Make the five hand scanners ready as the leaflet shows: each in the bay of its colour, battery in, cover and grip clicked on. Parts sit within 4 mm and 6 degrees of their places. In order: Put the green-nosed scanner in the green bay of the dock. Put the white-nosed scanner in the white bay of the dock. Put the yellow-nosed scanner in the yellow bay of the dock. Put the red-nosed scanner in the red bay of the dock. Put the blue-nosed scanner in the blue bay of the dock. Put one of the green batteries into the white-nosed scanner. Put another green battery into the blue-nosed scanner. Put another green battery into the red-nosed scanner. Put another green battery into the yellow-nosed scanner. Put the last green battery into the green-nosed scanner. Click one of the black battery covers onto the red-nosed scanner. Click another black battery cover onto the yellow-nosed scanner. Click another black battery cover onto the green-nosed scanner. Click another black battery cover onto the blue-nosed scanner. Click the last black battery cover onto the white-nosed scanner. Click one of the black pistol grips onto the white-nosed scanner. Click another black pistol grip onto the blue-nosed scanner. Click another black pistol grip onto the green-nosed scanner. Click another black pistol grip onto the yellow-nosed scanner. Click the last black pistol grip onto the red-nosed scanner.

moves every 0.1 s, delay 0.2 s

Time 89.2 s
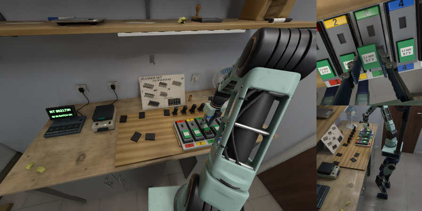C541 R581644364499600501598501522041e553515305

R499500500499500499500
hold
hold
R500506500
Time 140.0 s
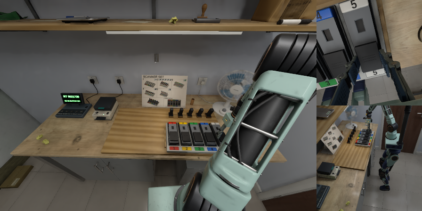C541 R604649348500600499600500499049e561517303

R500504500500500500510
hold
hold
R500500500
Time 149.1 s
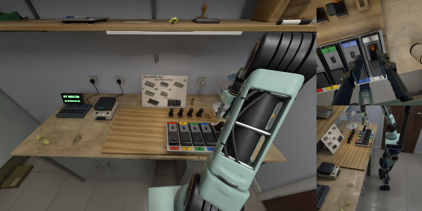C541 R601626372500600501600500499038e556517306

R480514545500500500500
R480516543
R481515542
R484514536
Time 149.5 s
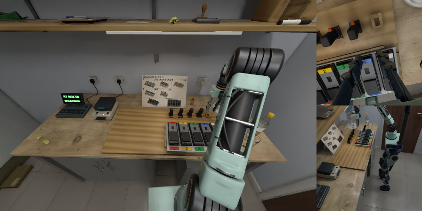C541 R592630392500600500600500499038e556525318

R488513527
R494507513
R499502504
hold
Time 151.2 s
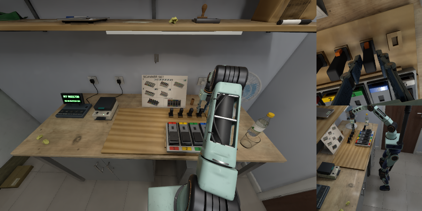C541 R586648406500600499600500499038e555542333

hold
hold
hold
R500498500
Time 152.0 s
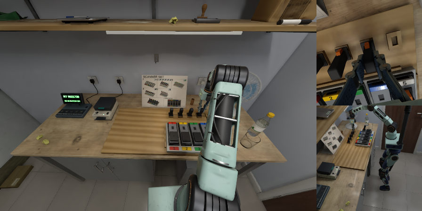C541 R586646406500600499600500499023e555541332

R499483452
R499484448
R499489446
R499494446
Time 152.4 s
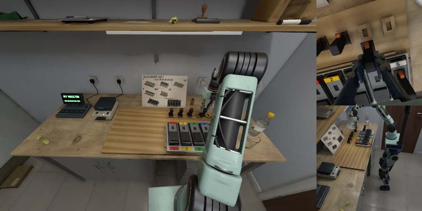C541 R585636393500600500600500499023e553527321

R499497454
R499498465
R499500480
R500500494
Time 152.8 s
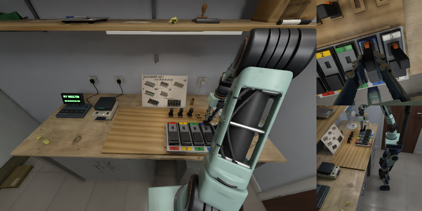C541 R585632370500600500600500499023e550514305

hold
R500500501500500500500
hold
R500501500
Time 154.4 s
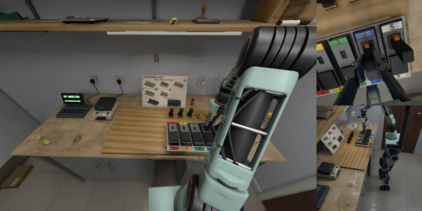C541 R585638366500600500600500499023e551514305

hold
R500506500
R500497500
R500495500
R500495500
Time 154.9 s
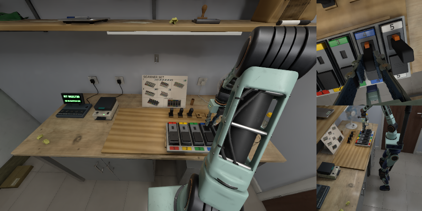C541 R585638365500600500600500498023e551514305

hold
hold
R500501500
R500504500500500500510
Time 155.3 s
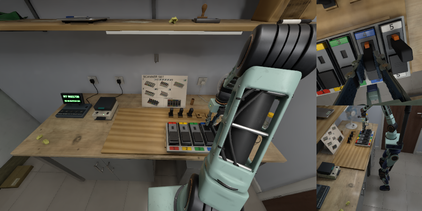C541 R585637365500600500600500498023e550513303

hold
hold
R500500500
hold
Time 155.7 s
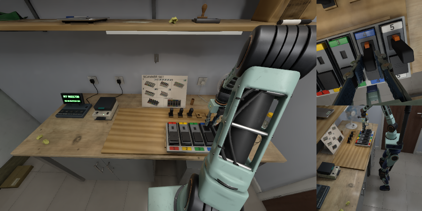C541 R585638365500600500600500498033e550514304

hold
R500480500
R499462502500500500505
R493468515
R486485530
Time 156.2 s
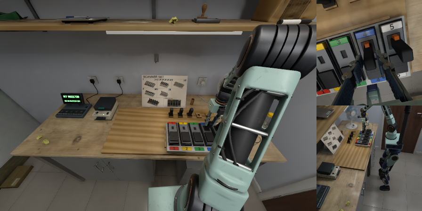C541 R585635365500600500600500498033e549513302

R482500540
R480507542
R480511543
R481513543
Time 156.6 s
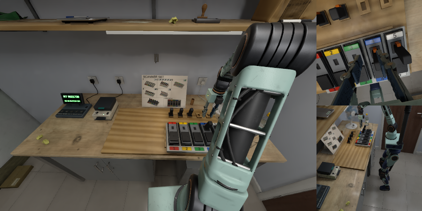C541 R580626376500600500600500498038e547514305

R481514543
R481515542501499500500
R483514535
R488512526
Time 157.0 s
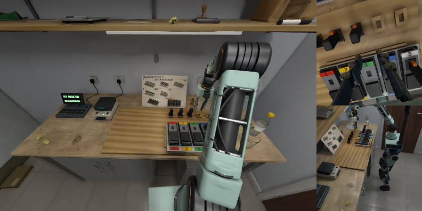C541 R571631395500600500600500498038e546524319

R494506514
R498502504
hold
hold
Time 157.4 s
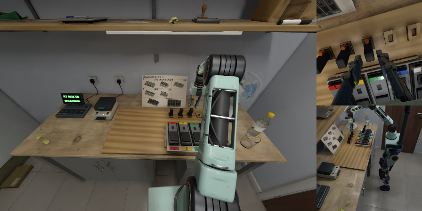C541 R566636406500600500600500499038e545532328

R500510500
R501521500
R501525500
R500523500
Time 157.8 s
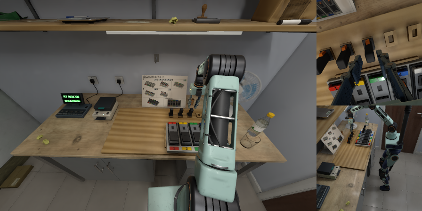C541 R565638407500600501600500499038e545532328

R500516499500500500500
R500508499
R500503500
hold
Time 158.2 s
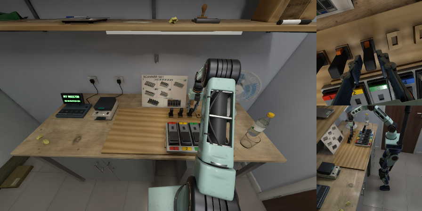C541 R565647406500600500600500499038e546536331

hold
R500500500500500500475
hold
hold
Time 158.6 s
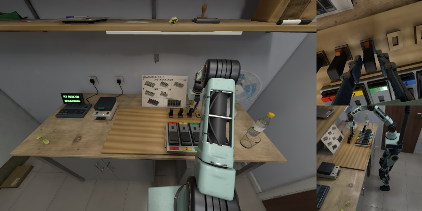C541 R565648406500600500600500499038e546536331

hold
hold
hold
R500497500
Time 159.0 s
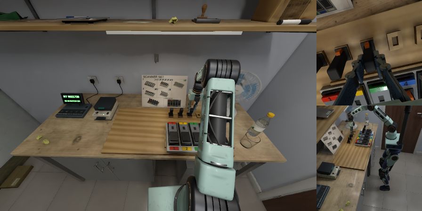C541 R565648406500600500600500499023e546536331

R500485500
R500473498
R500474485
R499483471
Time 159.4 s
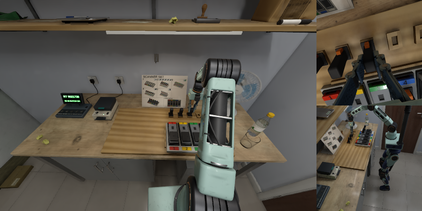C541 R565646406500600500600500499022e545535330

R499485463
R499485460
R499488458
R499492457
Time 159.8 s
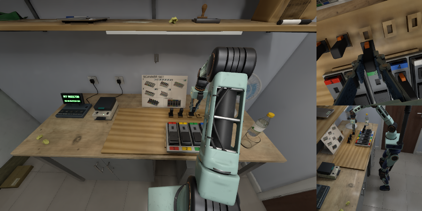C541 R565636396500600501600500499022e544524321

R499496457
R499498457
R499498463
R499498473
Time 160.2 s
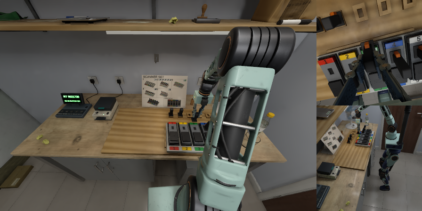C541 R565633377500600501600500499022e542514307

R499499486
hold
R500500500
hold
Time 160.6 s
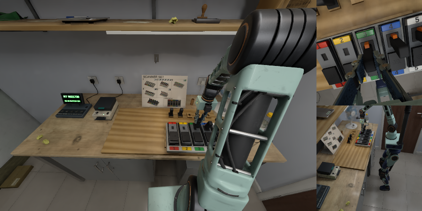C541 R565632365500600501600500499022e541509298

R500501500
R500506500
R500511500
R500512500
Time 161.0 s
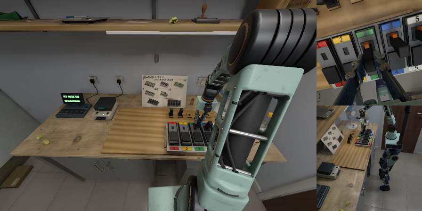C541 R565632365500600500600500499022e541509298

R500509500
R500507500
R500506500
R500507500
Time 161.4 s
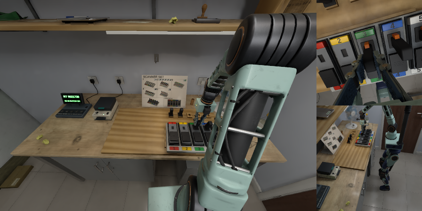C541 R565637365500600500600500499022e542510301

R500509500
R500511500
R500514500
R500515500
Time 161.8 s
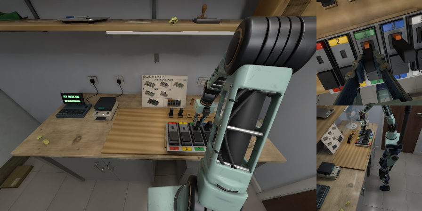C541 R565639365500600501600500499022e543511303

hold
hold
R500505500500500500500
R500496500
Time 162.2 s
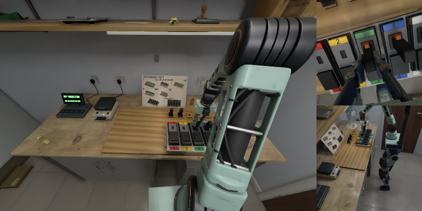C541 R565639366500600501600500499022e543511304

R500495500
R500495499
hold
hold
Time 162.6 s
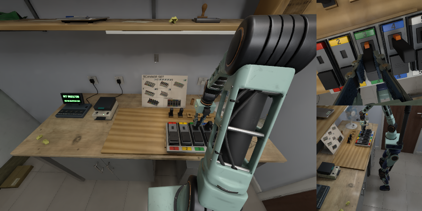C541 R564638365500600501600500499022e542511301

R500502500
R500504500500500500510
R500503499
hold
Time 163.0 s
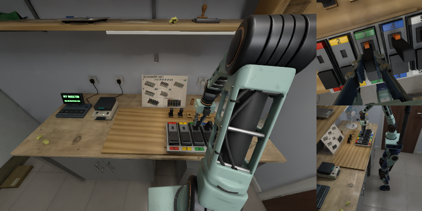C541 R565638365500600501600500499022e542511301

R500500500
hold
hold
hold
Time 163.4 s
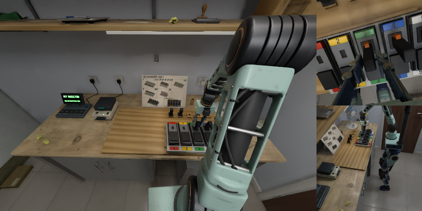C541 R565639365500600501600500499033e542511302

R500480500
R499462502500500500505
R493465514
R487481528
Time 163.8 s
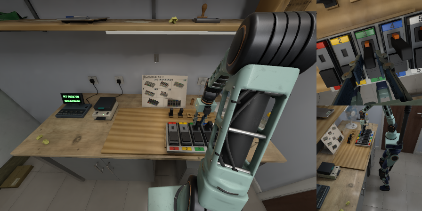C541 R565633365500600501600500499033e542510300

R483496540
R481504544
R479510546
R480514544500500500500
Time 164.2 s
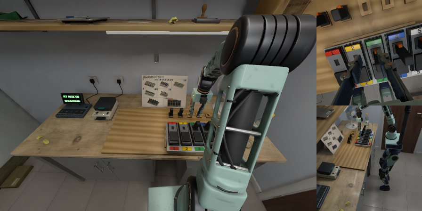C541 R559626378500600501600500499038e540511302

R481515544
R481515543
R484515536
R488513526
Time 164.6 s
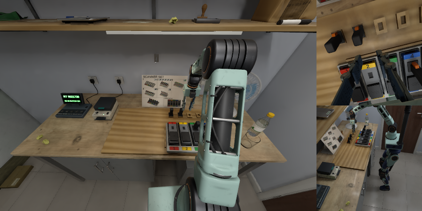C541 R550632397500600500600500499038e538521318

R493507514
R498502505
hold
R501500499500500500500
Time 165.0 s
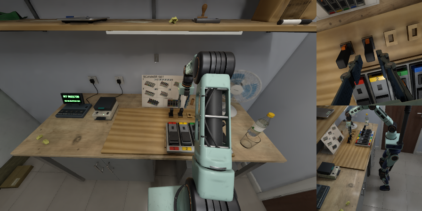C541 R545636407500600500600500499038e536530327

hold
R500500500
R500502500
R500510501
R500519500
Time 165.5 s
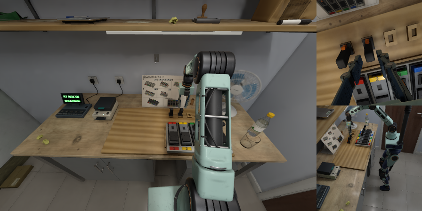C541 R546636407500600500600500499038e536530327

R500524500
R500523500
R500516500
R500508500
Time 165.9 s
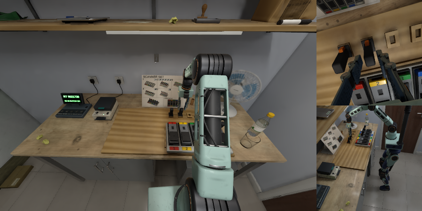C541 R546643407500600500600500499038e537532329

R500503500
hold
hold
R500500500500500500475
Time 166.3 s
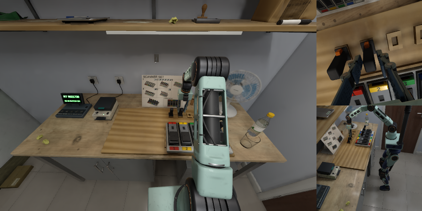C541 R546648407500600500600500499038e537534331

hold
hold
hold
hold
